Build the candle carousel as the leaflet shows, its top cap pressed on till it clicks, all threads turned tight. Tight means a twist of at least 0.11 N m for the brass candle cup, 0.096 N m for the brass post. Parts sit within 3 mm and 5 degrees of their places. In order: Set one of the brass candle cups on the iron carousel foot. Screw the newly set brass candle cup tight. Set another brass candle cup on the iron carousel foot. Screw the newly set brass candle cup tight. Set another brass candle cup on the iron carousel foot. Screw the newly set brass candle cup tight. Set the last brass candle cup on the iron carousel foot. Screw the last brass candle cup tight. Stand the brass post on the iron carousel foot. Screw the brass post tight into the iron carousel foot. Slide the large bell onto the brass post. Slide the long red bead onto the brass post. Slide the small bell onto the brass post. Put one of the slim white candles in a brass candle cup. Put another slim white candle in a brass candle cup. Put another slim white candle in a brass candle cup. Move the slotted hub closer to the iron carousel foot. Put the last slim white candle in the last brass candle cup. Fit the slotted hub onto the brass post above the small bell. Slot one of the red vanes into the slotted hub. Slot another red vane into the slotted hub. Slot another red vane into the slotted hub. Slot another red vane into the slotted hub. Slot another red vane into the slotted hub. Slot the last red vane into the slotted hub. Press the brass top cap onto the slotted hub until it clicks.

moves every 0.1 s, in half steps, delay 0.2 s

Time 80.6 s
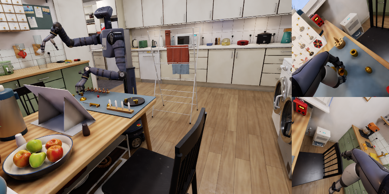C520 R282517651500600500415500447096t515488623i521606624m504606625r487607622l472604602e294508734 L345613616500600500557500582018t515472624i524440626m506439625r490460560l479461554e438584643

L580478439498444499500t502486496m500506497e518500508
L584482435498444499500t502485496i498510497r500499499l500499499e516500509
L586484436500444500500l500499499e512500507
L590484438500444500500r499498499
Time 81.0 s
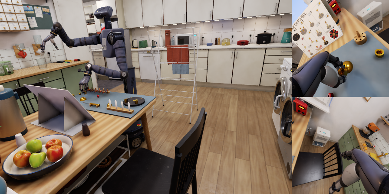C520 R282517651500600500415500447096t515488623i521606624m504606625r487607622l472604602e294508734 L359607605500600500527500596018t515472624i524440626m506439625r490459557l478459552e441584645

L590486440499444497500
L593486444499442497500
L596486450500442500500
L599488457500442500500e509500500
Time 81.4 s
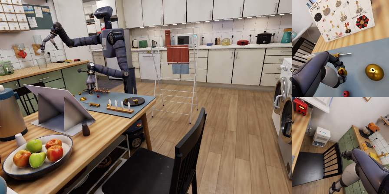C520 R282517651500600500415500447096t515488623i521606624m504606625r487607622l472604602e294508734 L377604591500600500487500599017t515472624i524440626m506440625r490458556l478458551e444584646

L603490463499442497500
L606492470499442497500
L607494477500442500500
L607496484500442500500e496502516
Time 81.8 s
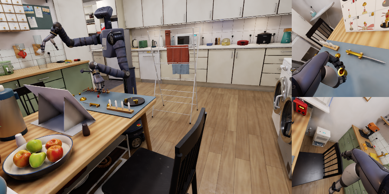C520 R282517651500600500415500447096t515488623i521606624m504606625r487607622l472604602e294508734 L398601581499600500447500585017t515472624i524440626m507440625r490458556l478458551e445584647

L609496489499442497500e474506527
L607498497499444497500e458508530
L608500503501444498500e455508523
R499500502 L610502504501444498500e457504511
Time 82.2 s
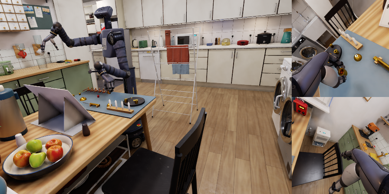C520 R282516650500600500415500447096t515488623i521606624m504606625r487607622l472604602e294508734 L421600577499600500417499556017t515472624i524440626m507440625r490457556l478458551e444585651

L607502505501444498500e461502497
L596504505499446497500e460500485
L582508504499448497500e461498476
L565512502501462498500e465496481
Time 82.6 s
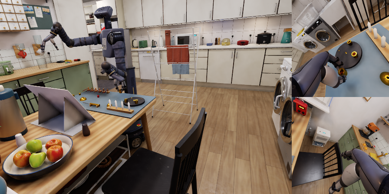C520 R282516651500600500415500447096t515488623i521606624m504606625r487607622l472604602e294508734 L444600577499600500402499518017t515472624i524440626m507440625r490457556l478458551e435586653

L552518501501478498500i498510496m499505498e474496490
L535526503501490498500e486500501
L520532502
L509522500498500499500
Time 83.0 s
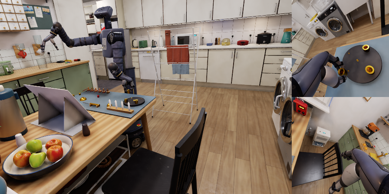C520 R282516651500600500415500447096t515488623i521606624m504606625r487607622l472604602e294508734 L459603578500600500401500490017t515472624i525440626m506440625r490457556l478458551e428585650

hold
hold
hold
hold
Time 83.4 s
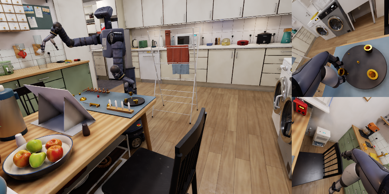C520 R282516651500600500415500447096t515488623i521606624m504606625r487607622l472604602e294508734 L461607578500600500401500488017t515472624i525441626m506440625r490457556l478458551e428585651

L502508501497500501500
L503516502496500500500
L503520502494500499500i497510496m500504499
L502518501493500501500
L502516501
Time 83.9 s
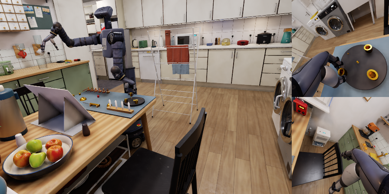C520 R282516651500600500415500447096t515488623i521606624m504606625r487607622l472604602e294508734 L462609578500600498401500488017t515472624i525441626m506440625r490457556l478458551e428586653

L500516500500506500500
L500510500500540500500e558504544
L501504498498578499500e616498576
L503502499500602500500e645484589
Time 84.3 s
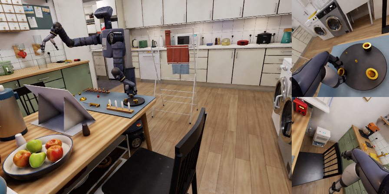C520 R282517651500600500415500447096t515488623i521606624m504606625r487607622l472604602e294508734 L462613578500600495400499493017t515472624i524440625m506439625r490457556l478458551e428586655

L503502499502614501500
L501502498502620501500e643450577
L499502497499622502500
L498502499499622502500
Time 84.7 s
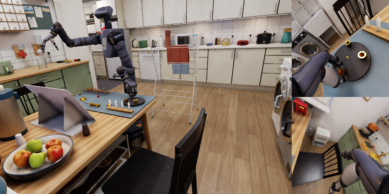C520 R282516651500600500415500447096t515488623i521606624m504606625r487607622l472604602e294508734 L462613578497600497422499563017t516473624i523440625m506440625r490457556l478458551e454583671

L498502499499622502500
L500502500499614502500
L500502500499600502500e623376452
L500502500500592500500e597382433
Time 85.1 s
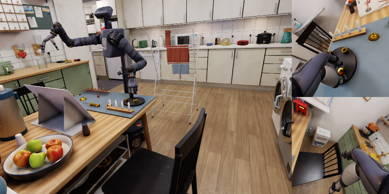C520 R282516651500600500415500447096t515488623i521606624m504606625r487607622l472604602e294508734 L462613578496600501499499600017t516472624i523440625m506440625r490457556l478458551e486565678

L499502502502586501500t500486496e571394421
L500502500502582501500e538434427
L500502500500582500500e499502452
L500502500500594500500e467562461
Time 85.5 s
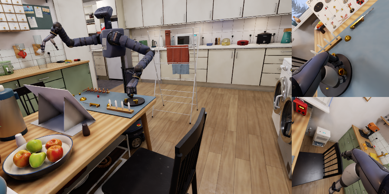C520 R282516651500600500415500447096t515488623i521606624m504606625r487607622l472604602e294508734 L461613578497600504560499580017t516472624i523440625m506440625r490457556l478458551e507541665

L499502502501608503500e453576444
R502500497 L501502503501618503500e466536413
R502500497 L502502501502618501500
L502500501501582498500
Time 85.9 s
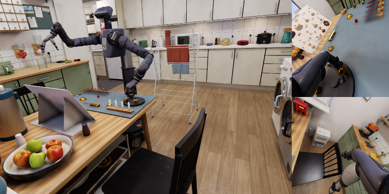C520 R282516651500600500415500447096t515488623i521606624m504606625r487607622l472604602e294508734 L461613578500600504598499521017t515472624i523440625m506440625r490457556l478458551e503548654

L502500501500536500500
hold
hold
L501500498
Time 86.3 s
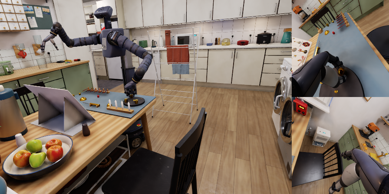C520 R282517650500600500415500447096t515488623i521606624m504606625r487607622l472604602e294508734 L461613578501600504597500474017t515472624i524440625m506439625r490457556l478458551e500546640

R500500500 Lt500491498i499508498m500503499
L501502498501496498500t500498500i500502500m500501500
L501502498500478500500t500501500i500499500m500499500
L501502498500438500500t500502500i499498500m500498500
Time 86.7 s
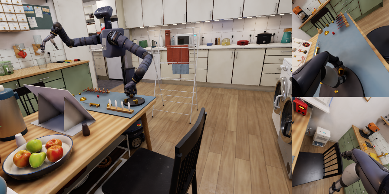C520 R282517651500600500415500447096t515488623i521606624m504606625r487607622l472604602e294508734 L461613578502600504597500474018t515472624i524440626m506439626r490457556l478458551e500546640

L503502499500400500500t500503500i499497500m500496500
L503500499498384499500t500505500i500494500m500493500r500500501l500500501
L502498501498382499500t500505500i500492499m500493500r500500503l500501504
L502498501497384501500t500501500i500493499r500501503l500501503e463544608
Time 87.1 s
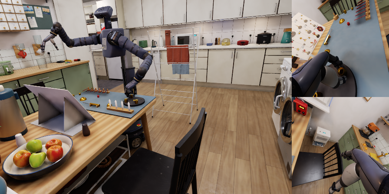C520 R282517650500600500415500447096t515488623i521606624m504606625r487607622l472604602e294508734 L462614578500600505597499526024t515475624i523436626m506436626r490457556l478458551e501550650

L502498501496386500500i500497500m501498500r500502507l501502505e437564598
L499500502497386498500l500500503e407582581
L497498501497386496500i500501500r500500504l500500503
L499498502499388497500r500500502l500500502
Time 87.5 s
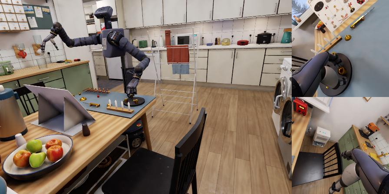C520 R282517651500600500415500447096t515488623i521606624m504606625r487607622l472604602e294508734 L462613578497600502545499589033t515477624i524428626m506430626r490459562l478460556e494558672

L499500502500390496500r500500502e381570505
L499500502502388497500l501500501e431540476
L498498499502388497500l501500501e476522448
L499498497502386497500e495516419
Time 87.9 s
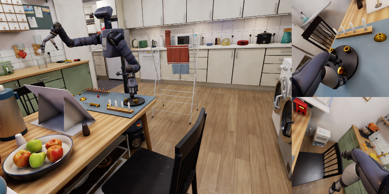C520 R282517651500600500415500447096t515488623i521606624m504606625r487607622l472604602e294508734 L462613578497600500466499594033t515477624i524430625m507430626r490460565l478460558e469576681

L501500498502382497500t500498500i500502500m500503500l501501501e463526406
L501498498502380497500t500495500i500505500m500506500
L497498501504382497500e395530401
L495498502504414497500t500501500i500505500m500506499
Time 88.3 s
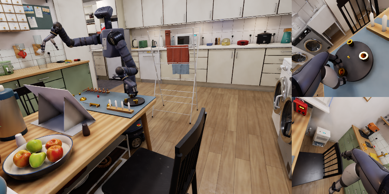C520 R282516651500600500415500447096t515488623i521606624m504606625r487607622l472604602e294508734 L462613578499600498407499537030t515476624i524431625m507431626r490460566l479461559e463580667

L497498501504462497500i500505500m500506500
L502500501503490499500t500502500i500505500m500501500
L500500500502500501500i500505500
L497500501502536501500i500505500
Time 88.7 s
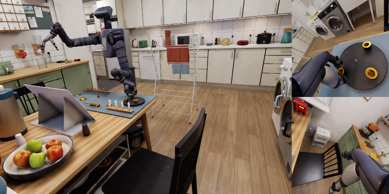C520 R282517650500600500415500447096t515488623i521606624m504606625r487607622l472604602e294508734 L462613578500600500401500489024t515476624i524437626m507437626r490460566l479461560e448584653

L498500499500584500500t501496499i500502499m500503499e578486566
L499500502500612500500t501490498i499505498m499506498r500500498l500500498
L501498503500620500500t501486497i498506497m499508497r500500497l500500497e622450586
L499498502499620502500t501487497i498507497m500507497l501500497
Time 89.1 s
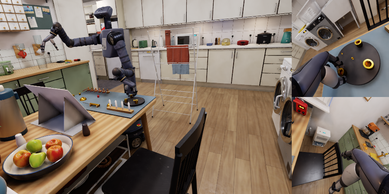C520 R281517650500600500415500447096t515488623i521606624m504606625r487607622l472604602e294508734 L462613578501600500404500527021t515474624i524439626m507438625r490460566l479461560e455583659

L499498502499620502500t499487497i499508497m500507497r500500497l501499497e637408558
L499498502499622502500t499488497r500500497
L499498502499622502500l500500498
L501498503499604502500r500500497l500500498
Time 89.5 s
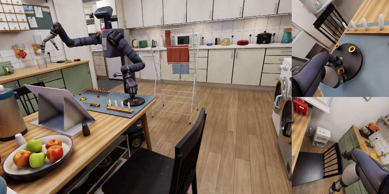C520 R282517651500600500415500447096t515488623i521606624m504606625r487607622l472604602e294508734 L462613578501600500459500591018t516472624i524439625m506439625r490460562l479460556e481570674

L501498503499580502500
L501498503502568501500m500508497r500499497l500499498e560400449
L501498503502564501500e532440463
L503498504499562502500e512476479
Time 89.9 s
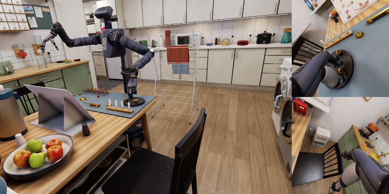C520 R282517650500600500415500447096t515488623i521606624m504606625r487607622l472604602e294508734 L462613578501600500528500596018t516471624i524439625m506439625r490460559l479460553e505543669

L503498504499562502500t500489497r500499498l500499499e504492480
L503500502500564500500e500500475
L503498502500568500500e488526477
L503498502500580500500r500498499e470562476
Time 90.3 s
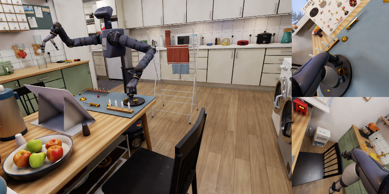C520 R282517651500600500415500447096t515488623i521606624m504606625r487607622l472604602e294508734 L462613578500600500567500574018t515471624i524439625m506438625r490459557l478459552e510536662

R502500501 L503498502500594500500e455580461
L503498502502606501500e457560433
L502500501502614501500t500490498i498508498
L503498499502582501500t500496499i499503499m500504499
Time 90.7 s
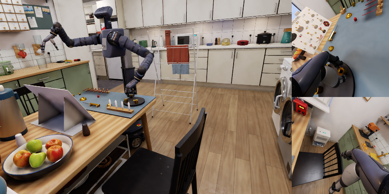C520 R282517651500600500415500447096t515488623i521606624m504606625r487607622l472604602e294508734 L462613578500600499599500512018t515471624i525439625m506438626r490457556l478458551e502549652

L504498500501530498500t501500500i500499500m500499500
L503498502501468498500t500501500i500498500m500498500
R500498504 L502500501501418498500t500503500i500497500m500497500
L502500501500390500500t500504500i500497500m500497500
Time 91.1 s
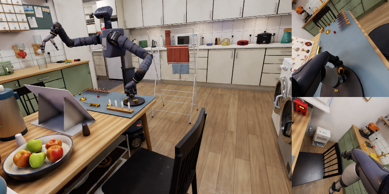C520 R282517650500600500415500447096t515488623i521606624m504606625r487607622l472604602e294508734 L462613578500600500599500486021t515472624i525437626m506436626r490457556l478458551e501548646

L500498500500382500500t500505500i500493500m500493499r500502503l500501502
L500498500497382501500t500502500m500494499r500501504l500501503e463546608
L498498499497384501500i499497500r500502507e437564598
L498498499497384501500m500499500l501502504e410578580
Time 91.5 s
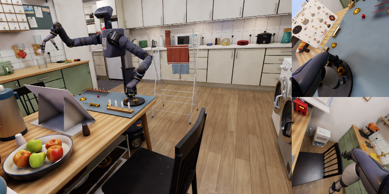C520 R282516651500600500415500447096t515488623i521606624m504606625r487607622l472604602e294508734 L462613578501600501584499555031t515476624i525431626m506431625r490458557l478459552e500552662

L499498497498386499500m500501500r499500503
L498500499498386499500r500500502l501501503e357594535
L498500499501388498500m500501500r500500502e369576510
L498500499503388499500l500500502e420546483
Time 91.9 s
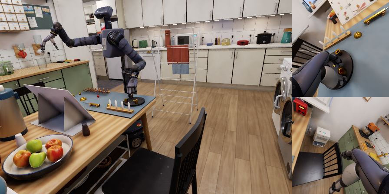C520 R282516651500600500415500447096t515488623i521606624m504606625r487607622l472604602e294508734 L462613578500600500516500599032t515476624i524430626m506429625r490459563l479461557e483567679

L501500498501388498500r500501501e469524457
L501500498499386497500r500501501e496516434
L501498498499384497500l500500501e497514411
R501500498 L504498497501380498500t500496500i500505500m500505500e456524402
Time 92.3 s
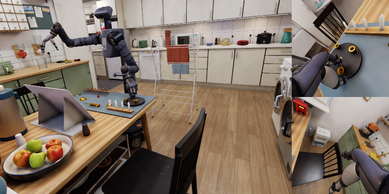C520 R281517651500600500415500447096t515488623i521606624m504606625r487607622l472604602e294508734 L462613578499600500439499579032t515476624i524430626m506429625r490460565l479461559e465578678

L503498499501378498500
L496498500503394499500t500496500i500506500m500505500
R499500502 L496498500503438499500t500501500i500506500m500505500
L500498500503478499500i500506500m500505500
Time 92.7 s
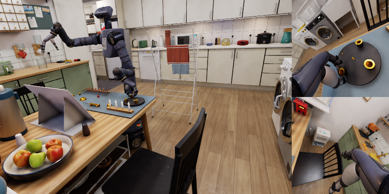C520 R282517650500600500415500447096t515488623i521606624m504606625r487607622l472604602e294508734 L462613578499600499400499498024t515474624i524435626m506434625r490460566l478461560e450584656

L502500501t500499500i500502499m500501500e504498493
Lt501493499i499503499m500501499r500500499l500500499
Lt501489498i499504498m500503498r500500497l501500497
L498500499500514500500
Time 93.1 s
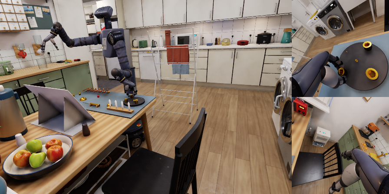C520 R282516651500600500415500447096t515488623i521606624m504606625r487607622l472604602e294508734 L462613578500600500401500488022t515474624i524438626m507437625r490460566l478461560e448584653

L500500500500558500500t501490498i499507498m499504499r500500497l501499497
L502498501500600500500r500500497l501499497e594478577
L502498501500618500500t501490498m500505499r500500497
L500500500500620500500t500488497i499508498m500504498r500500497l500500498e627440580
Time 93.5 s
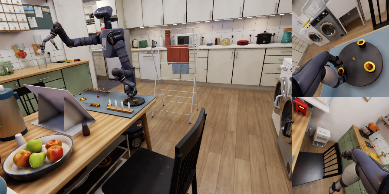C520 R282517651500600500415500447096t515488623i521606624m504606625r487607622l472604602e294508734 L462613578500600500401500516019t515472624i524437625m506438625r490460562l479461556e453584657

L500500500499620502500t500486496i499509497m500504498r500500497l500500498
L500500500499620502500l500500498e638396544
L500500500499620502500r500499498l500499498
L499498502499614502500m500505498
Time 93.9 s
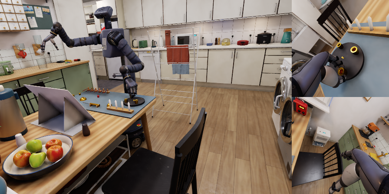C520 R282517651500600500415500447096t515488623i521606624m504606625r487607622l472604602e294508734 L462613578500600501450500586018t516471624i524438625m506438625r490460559l479460553e479572672

L502498501499592502500
L502500501499572502500t500488497r499499499l500499499
L501500503501562503500e539426458
L502500501502560501500e514470478
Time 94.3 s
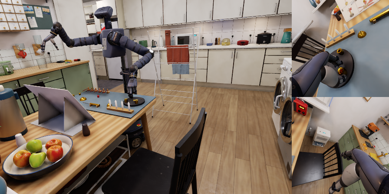C520 R282516651500600500415500447096t515488623i521606624m504606625r487607622l472604602e294508734 L462613578501600500522500598018t516471624i524438625m506438625r491459557l479459552e504545670

L502500501500562500500r500498499e503492481
L502500501500564500500e503494474
L502500501500564500500e496510477
R501500498 L503500499500570500500e480544482
